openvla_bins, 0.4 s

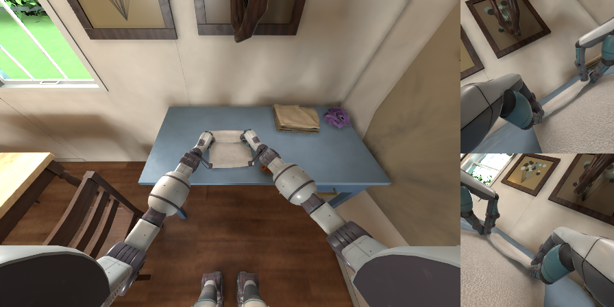R 84 -92 972, -30 -7 95, -29 -94 -16, 0, tips 21 45 154, 31 65 155, 6 61 154. L -112 -81 961, 20 -9 97, -21 97 14, 0, tips 19 -48 153, 31 -58 153, 5 -62 155. Base. Head 0 52. Camera 1543, 0 -62 -79

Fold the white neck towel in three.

129 129 127 128 128 128 0 128 128 128 128 128 128 128 128 128 128 131 126 128 128 128 0 128 128 128 128 128 128 128 128 128 128 128 128 128 128
